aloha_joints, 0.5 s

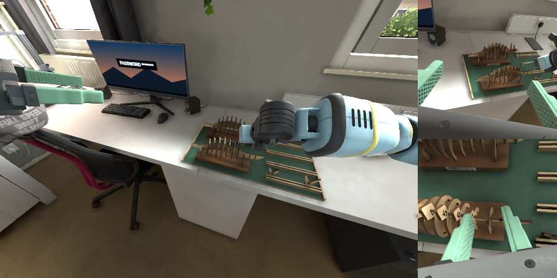R joints 127 42 -91 114 -124 83 82, 597 -183 846, 58 -7 -81, -13 -99 0, 36. L joints 93 52 -14 126 -97 75 14, 519 210 1083, 65 -66 -37, -71 -70 0, 110. Torso joints 272. Base. Camera 238 -7 1181, 76 -6 -65, -8 -100 0
[1.617, 0.903, -0.247, 2.193, -1.699, 1.307, 0.239, 1.00, 2.220, 0.731, -1.590, 1.994, -2.167, 1.455, 1.430, 0.33, 0.272, 0.000, 0.000, 0.000]

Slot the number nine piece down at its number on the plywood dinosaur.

[1.618, 0.902, -0.248, 2.194, -1.700, 1.308, 0.240, 1.00, 2.198, 0.992, -1.608, 2.101, -2.093, 1.143, 0.986, 0.33, 0.272, 0.000, 0.000, 0.000]
